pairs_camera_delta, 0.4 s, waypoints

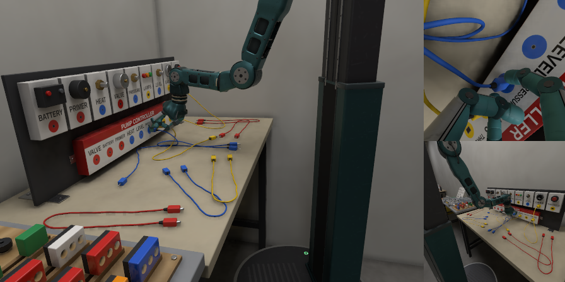R -223 -47 1214, -66 63 40, -70 -71 -5, 33, tips 0 27 114, 21 12 152, -20 12 152. Base. Camera 372, -5 -95 -30

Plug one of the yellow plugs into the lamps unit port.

position x=+55 y=-23 z=-12 rotation rx=+1.0 ry=+20.2 rz=+6.3 grip=-1 thumb thumb_x=+0 thumb_y=+0 thumb_z=-1 index index_x=+0 index_y=+0 index_z=+0 middle middle_x=+0 middle_y=+0 middle_z=+0 | base forward=+0 left=+0 turn_left=+0.0
